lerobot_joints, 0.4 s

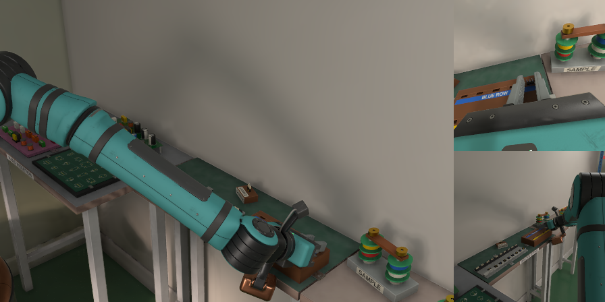R joints 13 38 82 78 54 70, 1071 -58 53, 60 67 -44, 75 -67 0, 22. Base. Camera 959 -1019 764, -7 88 -46, 100 8 1
{"j1.pos": 13.3, "j2.pos": 37.9, "j3.pos": 82.3, "j4.pos": 78.4, "j5.pos": 53.7, "j6.pos": 70.1, "grip.pos": 20, "forward.pos": 0.0, "left.pos": 0.0, "turn_left.pos": 0.0}

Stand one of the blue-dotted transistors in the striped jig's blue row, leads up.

{"j1.pos": 14.5, "j2.pos": 35.1, "j3.pos": 82.8, "j4.pos": 70.6, "j5.pos": 54.3, "j6.pos": 75.4, "grip.pos": 20, "forward.pos": 0.0, "left.pos": -0.1, "turn_left.pos": 0.0}
